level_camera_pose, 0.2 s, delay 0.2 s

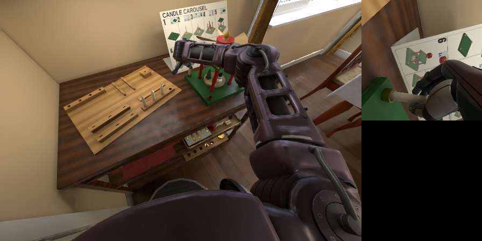R 47 391 603, 54 79 30, -46 -2 89, 10, tips 13 25 104, 20 48 105, 6 47 105, -8 34 53, -18 33 48. Base. Camera 484, 0 84 54, 100 0 0
R512598401554579530454498589010t500500500i500500500m500500500r500500500l500500500 B500500500

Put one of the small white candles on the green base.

R512598401554579530454498589017t500495500i500505500m500505500l500500501
